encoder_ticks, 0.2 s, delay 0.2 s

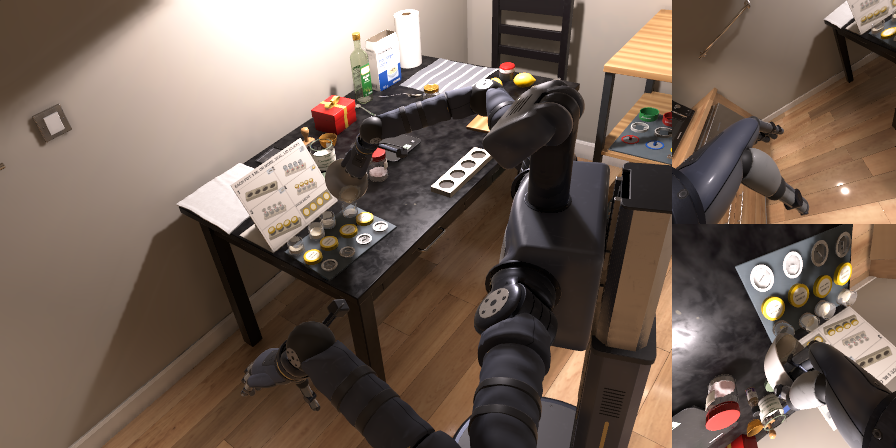R joints 100 60 -110 85 67 -60 -56, 628 -486 904, 34 -78 -52, 34 62 -70, 0, tips 15 39 124, 21 55 125, 4 50 125, -12 50 122, -27 51 109. L joints 48 99 -31 121 93 -66 19, 431 399 1028, 0 0 -100, -99 17 0, 96, tips 15 12 123, 21 -106 124, 4 -106 125, -13 -107 122, -28 -104 102. Torso joints 619. Base. Camera -2 895 1875, 38 -69 -61, -92 -37 -15
3184,2730,796,3013,2813,1363,1410,0,15,39,124,21,55,125,4,50,125,-12,50,122,-27,51,109,2592,3175,1691,3430,3105,1302,2259,96,15,12,123,21,-106,124,4,-106,125,-13,-107,122,-28,-104,102,619,0,0,2048

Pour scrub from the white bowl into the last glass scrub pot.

3176,2647,747,3077,2587,1214,1616,0,11,64,112,20,42,119,4,44,122,-12,48,121,-26,47,108,2592,3176,1689,3430,3106,1304,2259,96,15,12,123,21,-106,124,4,-106,125,-13,-107,122,-28,-104,102,619,0,0,2048
